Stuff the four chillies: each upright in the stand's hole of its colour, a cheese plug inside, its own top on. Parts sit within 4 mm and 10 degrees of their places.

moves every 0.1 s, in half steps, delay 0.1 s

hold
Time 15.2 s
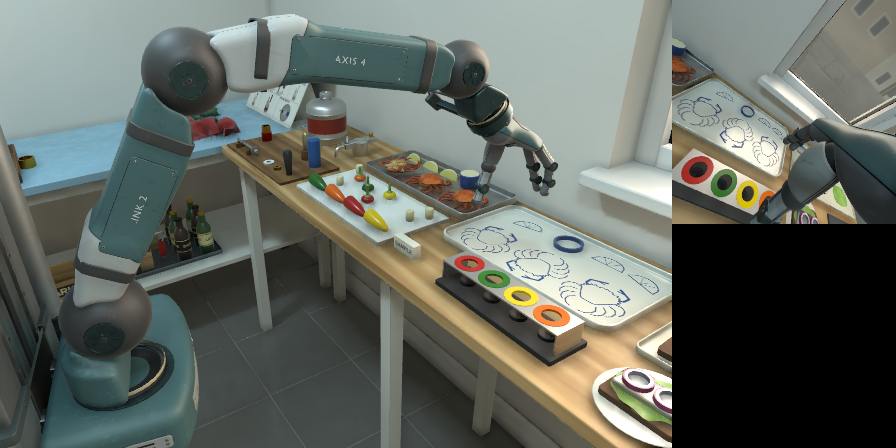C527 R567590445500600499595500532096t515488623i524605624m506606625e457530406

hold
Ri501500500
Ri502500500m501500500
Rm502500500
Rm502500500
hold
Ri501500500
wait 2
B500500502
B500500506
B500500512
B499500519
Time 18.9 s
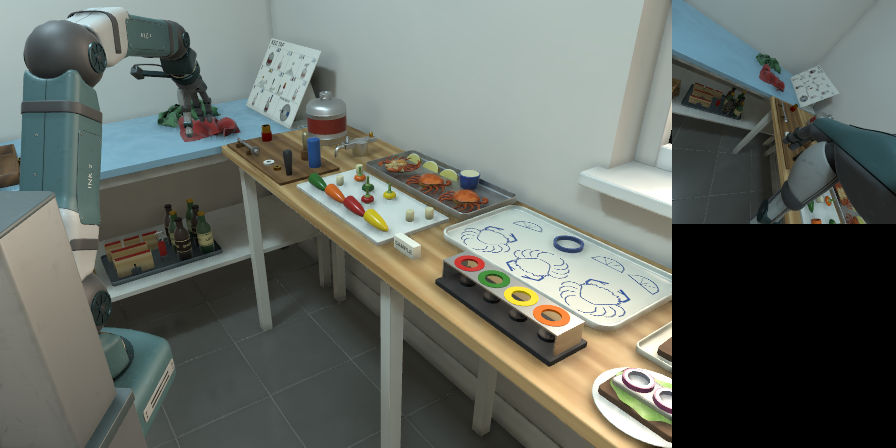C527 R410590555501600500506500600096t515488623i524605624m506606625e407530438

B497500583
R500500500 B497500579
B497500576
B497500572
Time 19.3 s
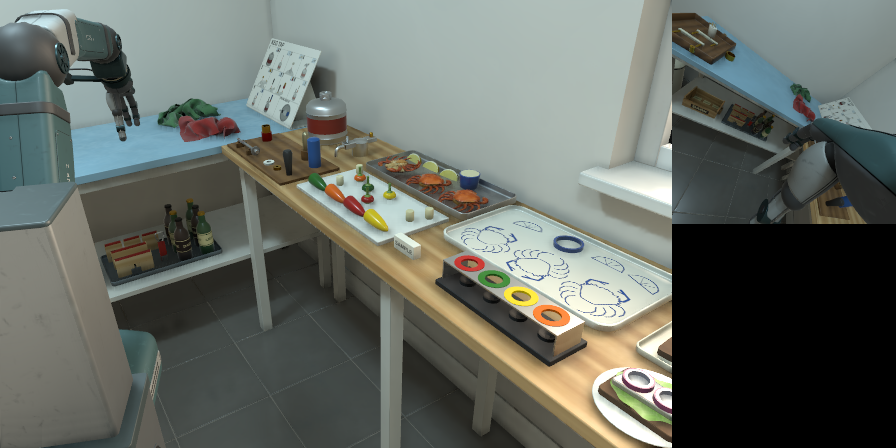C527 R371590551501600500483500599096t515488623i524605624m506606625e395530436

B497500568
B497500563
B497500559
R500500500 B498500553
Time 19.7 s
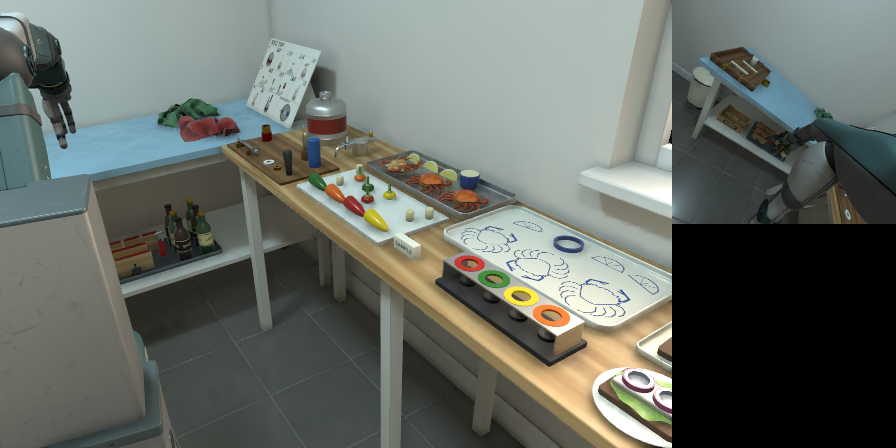C527 R339590541501600500464500593096t515488623i524605624m506606625e384530433

R502500500 B498500548
B498500542
B498500537
B499500530
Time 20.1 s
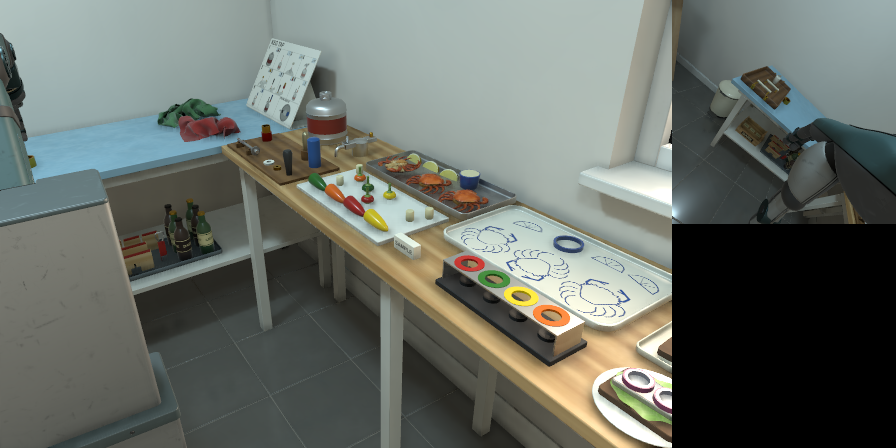C527 R318590529501600500451500587096t515488623i524605624m506606625e377530428

B499500524
B499500517
R502500500 B499500512
hold
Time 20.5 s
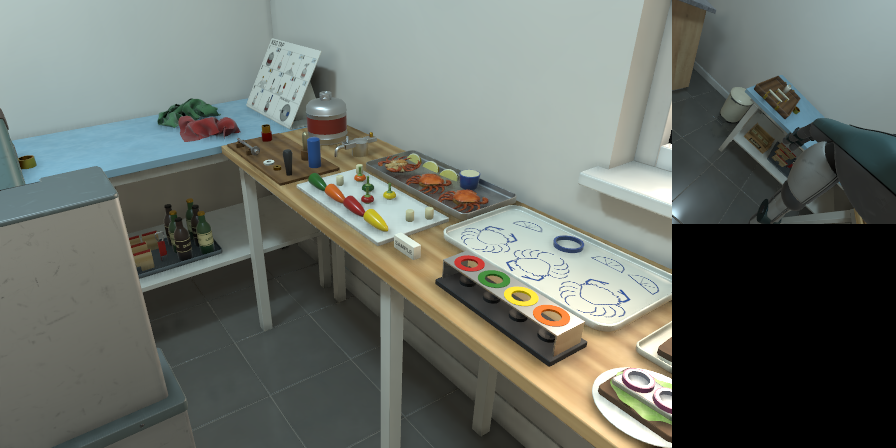C527 R310590524501600500447500585096t515488623i524605624m506606625e375530427

R502500502 B503500497
B509500488
B517500478
B524499468
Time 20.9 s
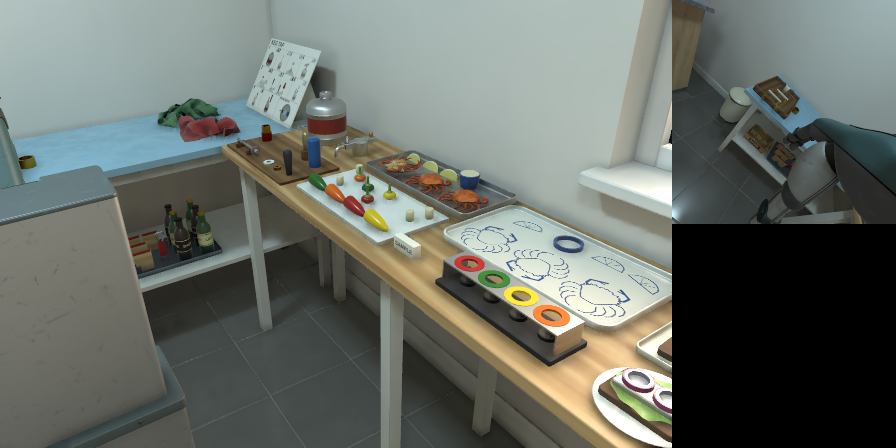C527 R311590527501600501448500585096t515488623i524605624m506606625e374530428

R500500502 B530499458
R502500502 B536498450
B542498443
R502502502 B547497437
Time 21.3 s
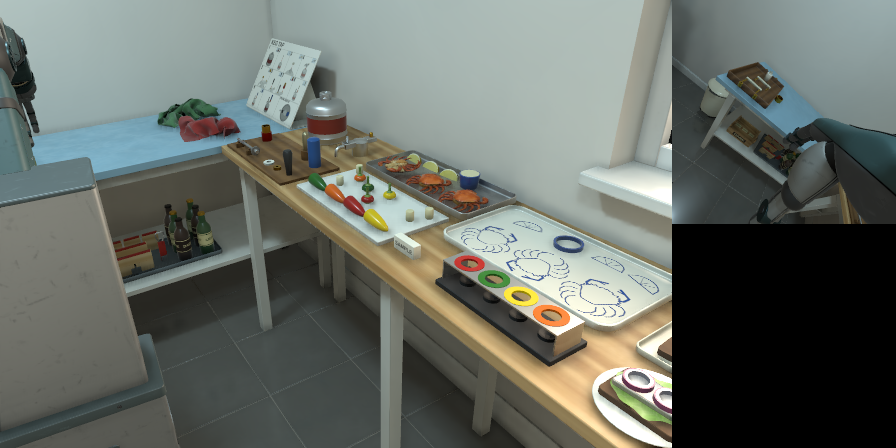C527 R323590549501600501459500591096t515488623i524605624m506606625e374530441

B552497431
B557496425
B560495421
R502500502 B563495417
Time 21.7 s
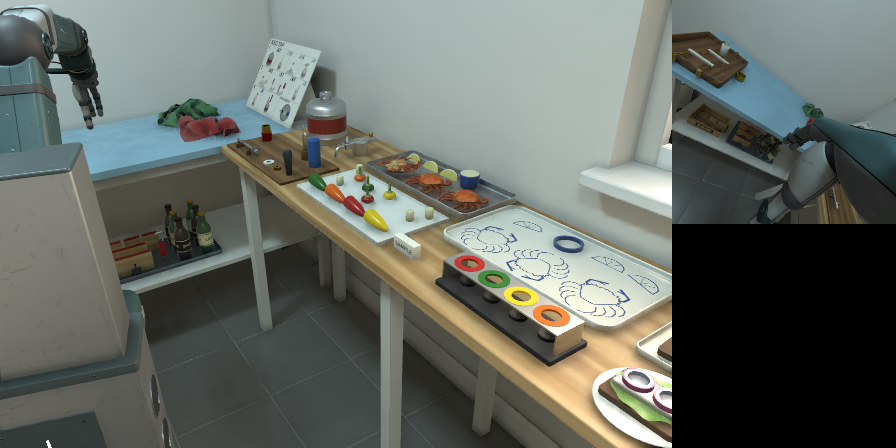C527 R348590581501600500478500597096t515488623i524605624m506606625e376530464

B565495416
B566495415
B566494414
B566494414
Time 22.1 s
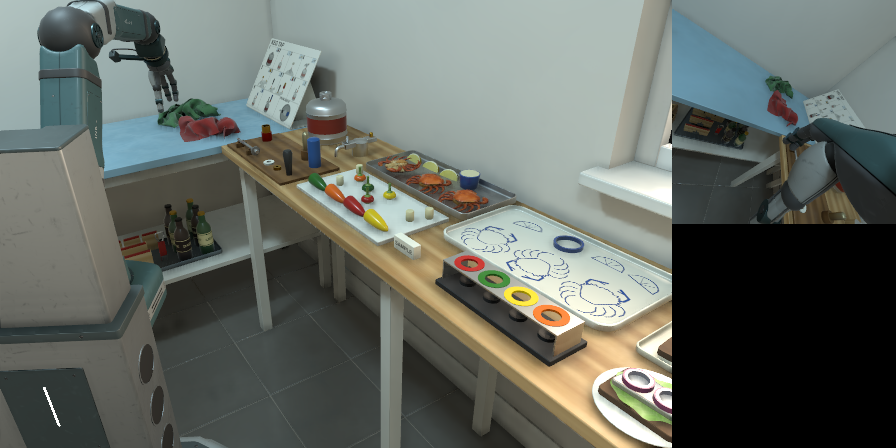C527 R393590615501600500505500600096t515488623i524605624m506606625e389530498

B564495417
B562495421
B559495424
B556495427
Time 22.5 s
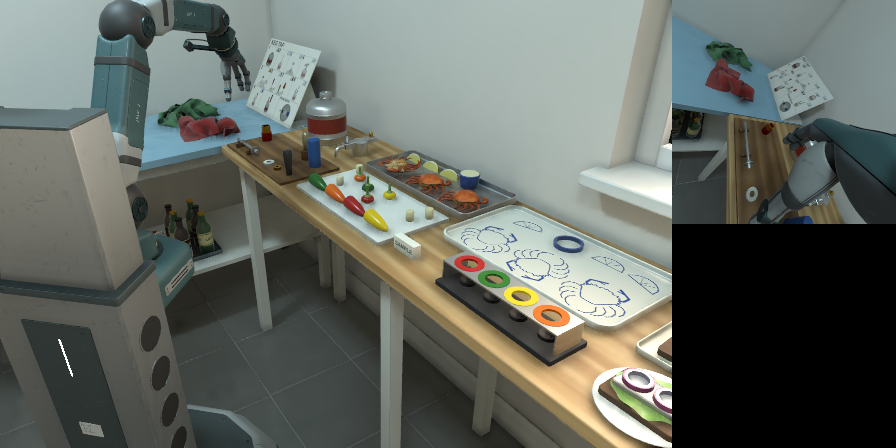C527 R431590633501600500526500597096t515488623i524605624m506606625e401530516

B551496435
B546497442
R498498498 B541497448
B535498454
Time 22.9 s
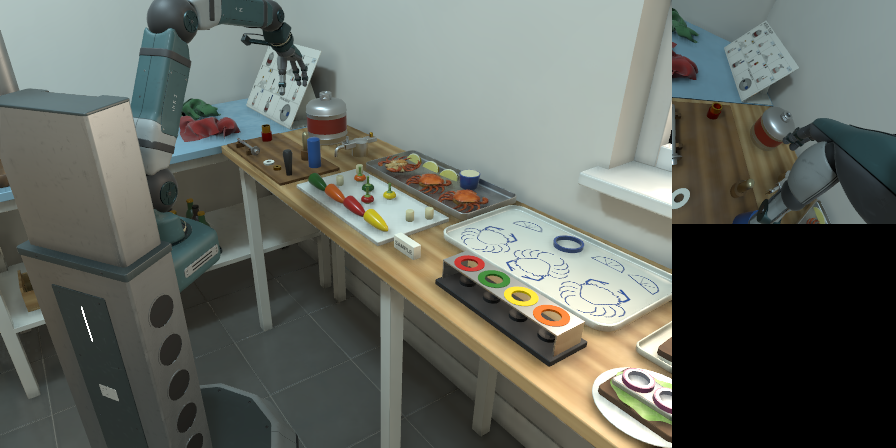C527 R469590641501600499544500590096t515488623i524605624m506606625e418530534

B529498464
B522498473
R498500500 B515499481
B507499491
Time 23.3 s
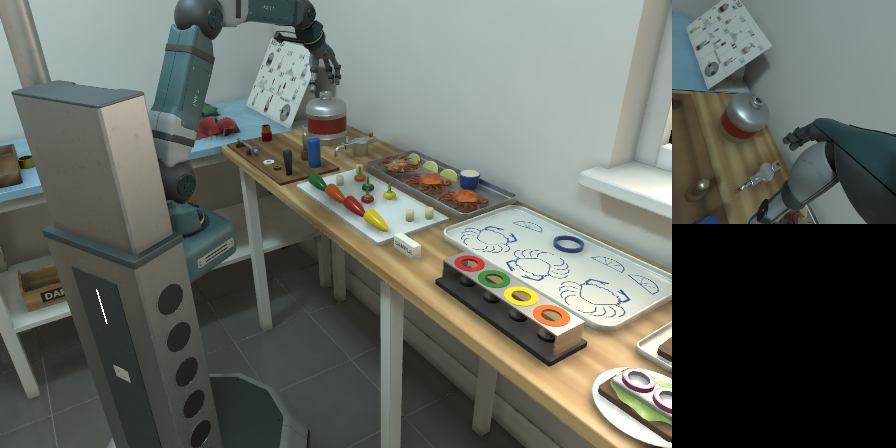C527 R489590643501600499553500585096t515488623i524605624m506606625e429530542

R496498500
hold
hold
hold
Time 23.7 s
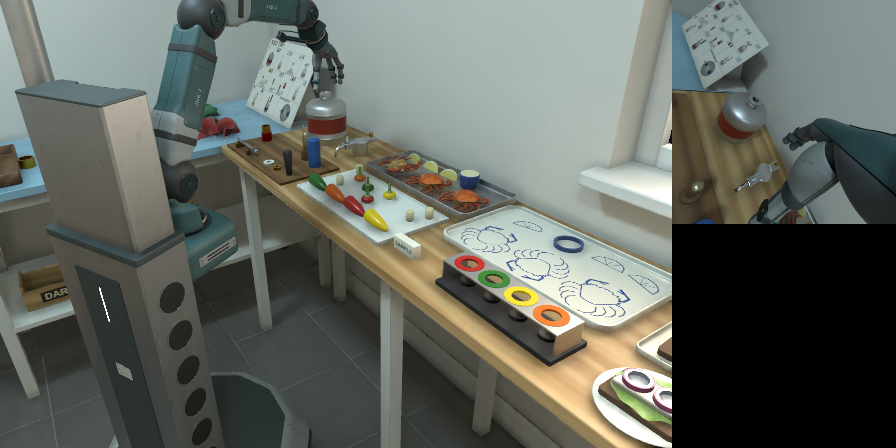C527 R490590644501600500553500585096t515488623i524605624m506606625e430530543

hold
hold
hold
hold
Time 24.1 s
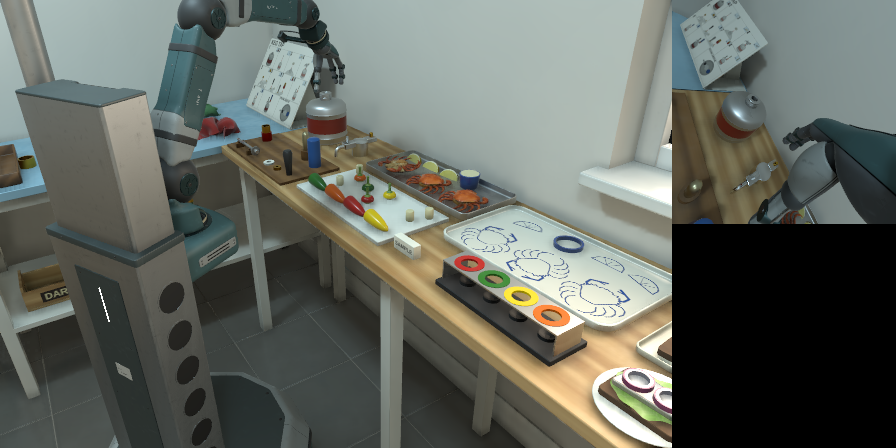C527 R491590643501600500553500585096t515488623i524605624m506606625e430530543

R500502498t500501500i500499500m500499500 B500500500
R500510484500502500500t500511501i500485501m500488500
R502520464500504500500t500512501i500485501
R503532440500508502500t500515501i500487500m500488500
R503542424500510502500t500513500i500489500m500488500
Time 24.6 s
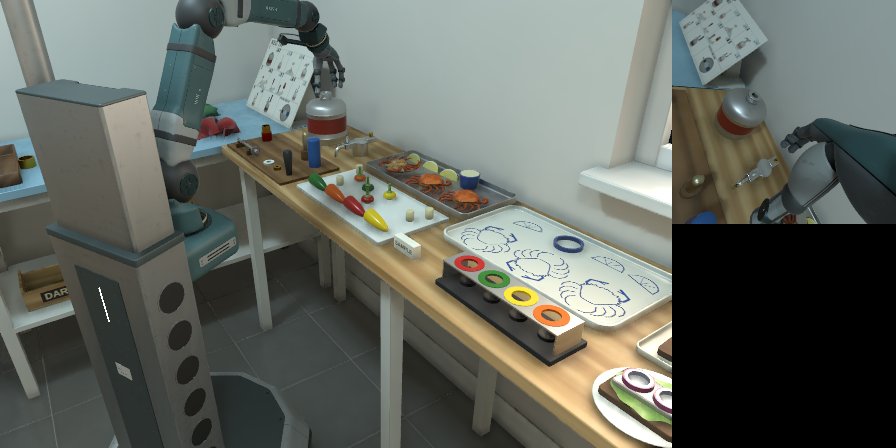C527 R491592640501600500554500584084t515497624i524593626m506597625e429529541

R502550412500512502500t500513500i500488500m500488500
R505552408500514502500t500512500i500489500m500488500
R505554406500514502500t500505500i500495500m500494500
R505554404500516502500t500503500i500497500m500495500
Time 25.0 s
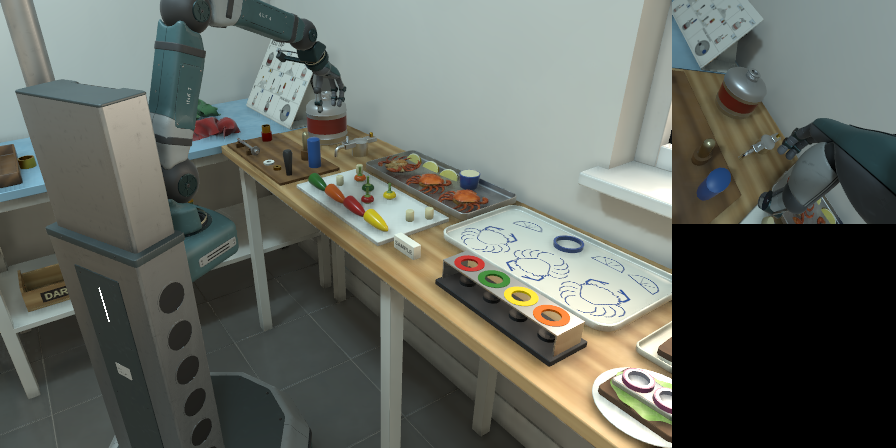C527 R491601623499600500561500579055t515512624i524580625m506583625e425525531

R505554404500516502500t500503500m500496500
R507554404500518502500t500505499i500496499m500496499
R507556406500518502500t500502500i500499500m500498500
R507554404500518502500t500507499i500497500m500496499
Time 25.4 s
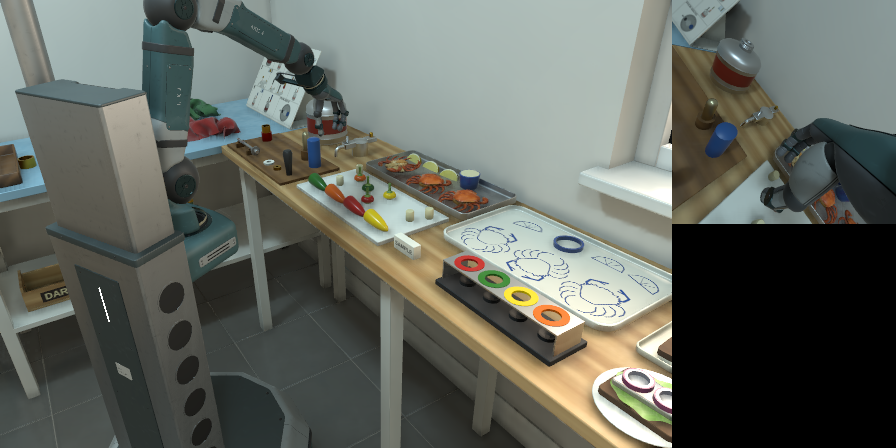C527 R492613604498600501570501571046t515516624i524576625m506578625e420522522

R505554404500518502500t500499500i500502500m501500500
R505554404500520502500m500501500
R507552410500520502500i500502500
R507548420500518502500
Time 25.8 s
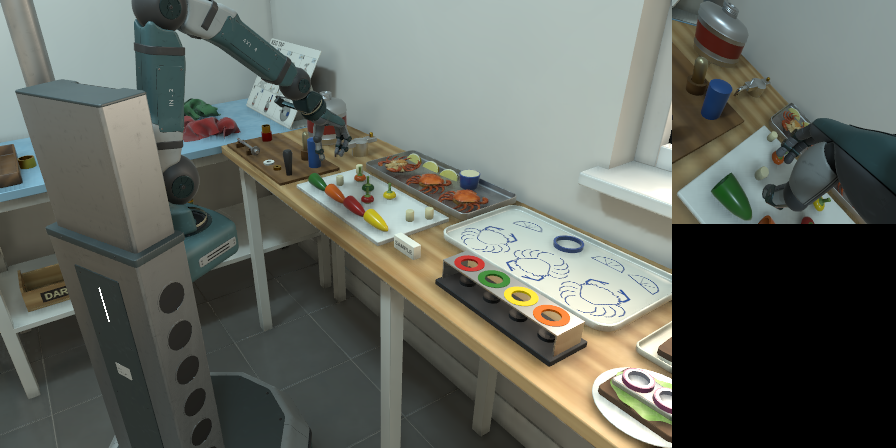C527 R492625583497600502580501560044t515518624i524577625m506577625e417521516

R506538436500514500500
R505526454498510500500
R505512474
hold
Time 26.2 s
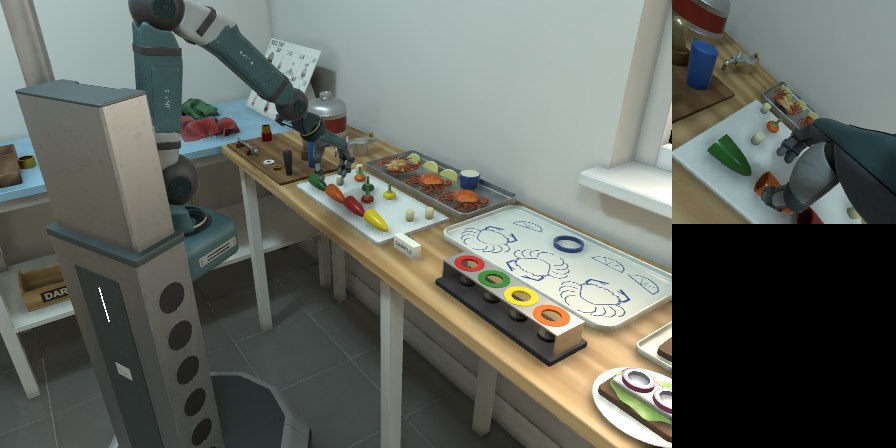C527 R493633572497600502585502552045t515517624i524577625m506577625e417521515

R502500496
hold
hold
R500500500
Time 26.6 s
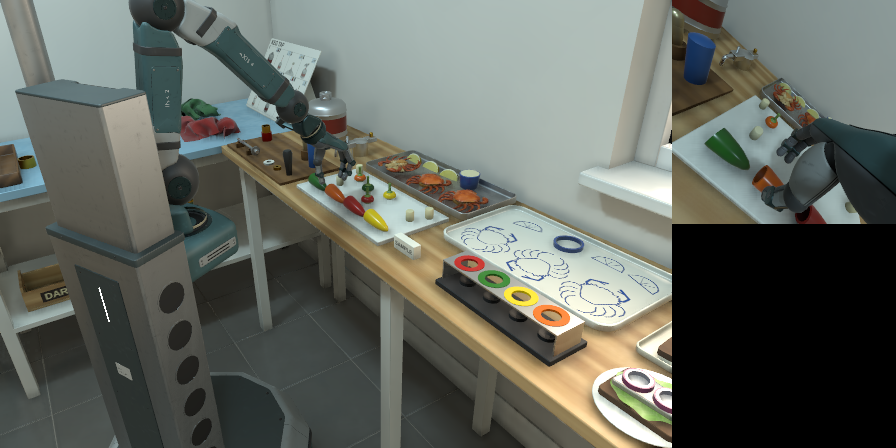C527 R493633571497600501585502552045t515517624i524577625m506577625e417521515

R500512500t500505500i500495500m500496500
R498534498
R498546498m500496500
R498540498t500504500i500496500m500496500
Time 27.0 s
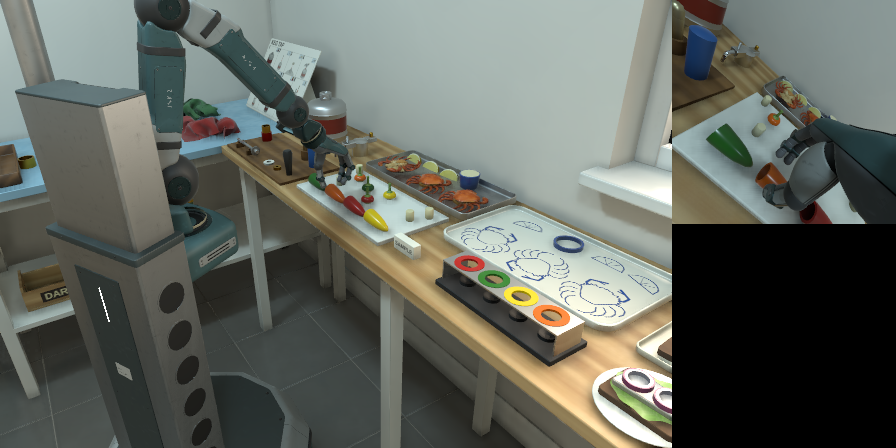C527 R493637571497600501585502552038t515521624i524573625m506574625e419522517

R498524500i500496500m500496500
R500510500t500503500i500496500m500496500
Rt500503500i500496500m500496500
Rt500499500i500501500m500496500
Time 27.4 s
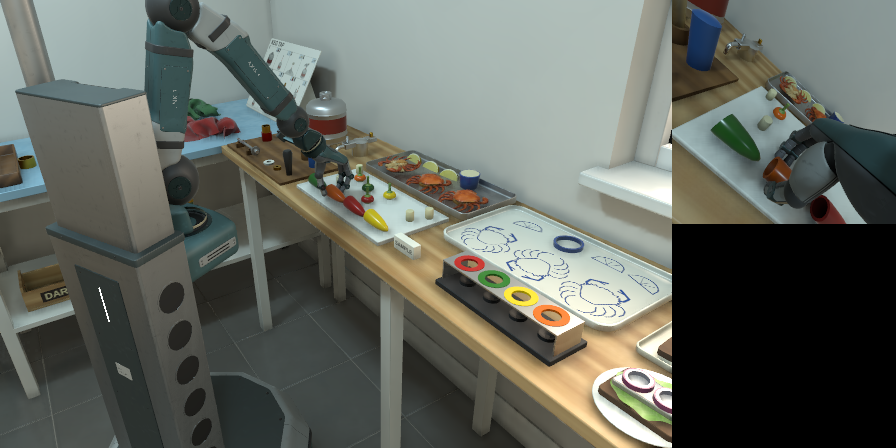C527 R493641570497600501585502552031t515523624i524569625m506569625e423522519

Ri500501500m500496500
Rt500502500i500499500m501500500
Rt500507499i499496499m500500499
hold
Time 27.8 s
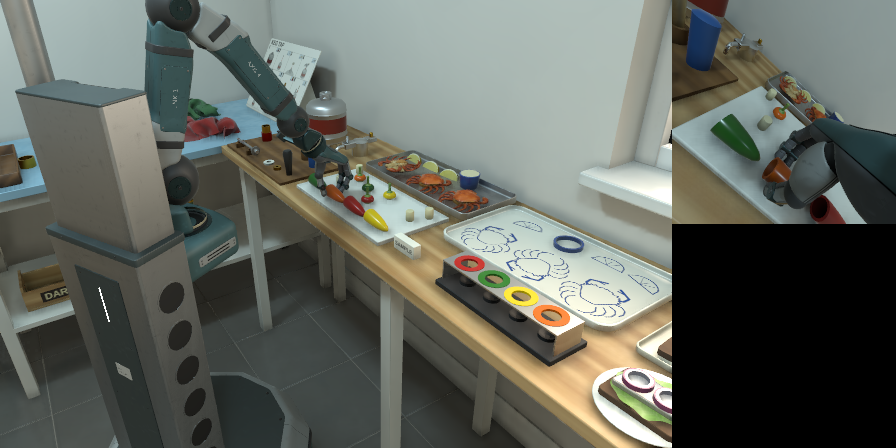C527 R493641570497600501585502552031t515523624i524569625m506568625e423522519

R500498500m500498499
R500496500i500497500
R500482500
R500462500
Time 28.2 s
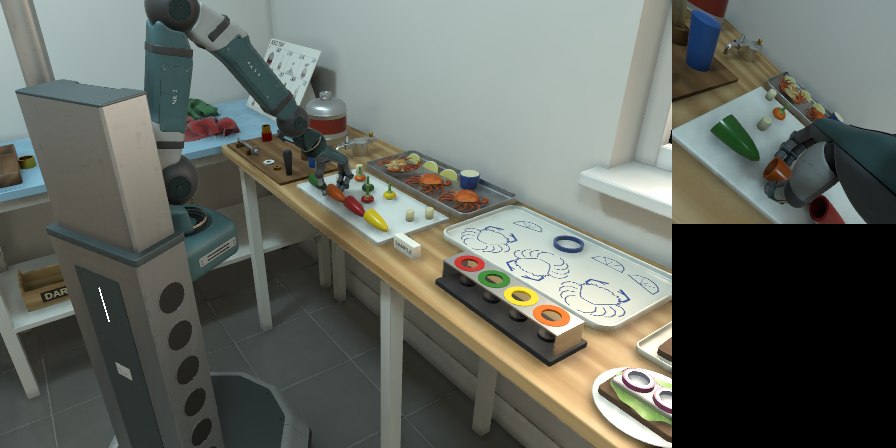C527 R493641570497600501585502552029t515524624i524568625m506568625e423522519

R508446487504508498500
R520440464508520497500
R533448445512530497500
R538462434512534497500
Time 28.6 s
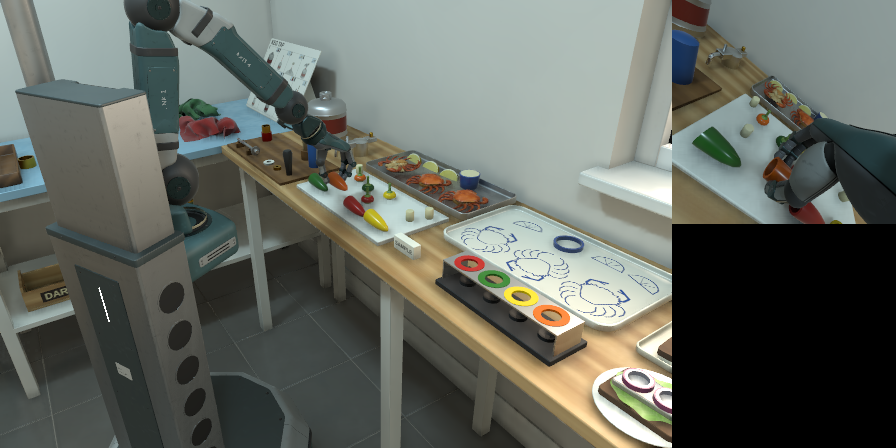C527 R495630566498600506590499544029t515524624i524568626m507568625e415521514

R542476431512536497500
R543482429515536496500
R543484429515536494500
R541486426515536494500
